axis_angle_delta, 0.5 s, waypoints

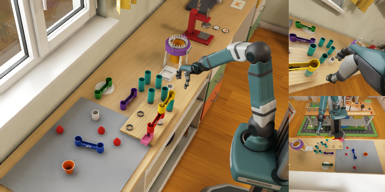R 458 -319 199, 11 9 -99, 61 -79 0, 66, tips 16 6 124, 21 87 125, 4 88 126. Base. Camera 339 1231 1573, 15 -70 -70, -97 -25 5

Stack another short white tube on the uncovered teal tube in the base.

position: 0.0 -0.2 -0.1; rotation: 0.06 0.94 -0.34 0.2; gripper: 6.6; thumb: 0.0 -0.1 0.0; index: 0.0 0.0 0.0; middle: 0.0 0.1 0.0
base: 9.7 -1.1 -12.9
